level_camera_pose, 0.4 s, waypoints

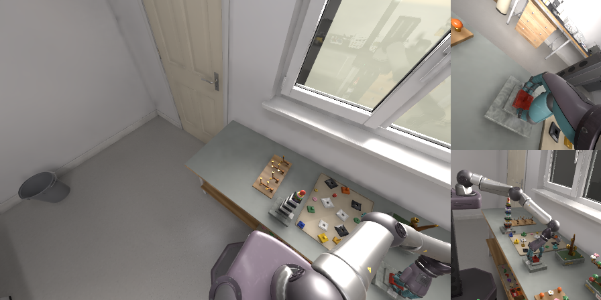R 758 879 -71, 0 100 2, -60 1 -80, 37, tips 15 20 124, 24 72 125, 6 72 125, -10 43 56, -22 42 51. Base. Camera 935, 0 80 60, 100 0 0
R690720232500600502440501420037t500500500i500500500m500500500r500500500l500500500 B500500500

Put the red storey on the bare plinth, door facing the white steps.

R690720232500600502440501420041t500496500i500503500m500503500l501500500
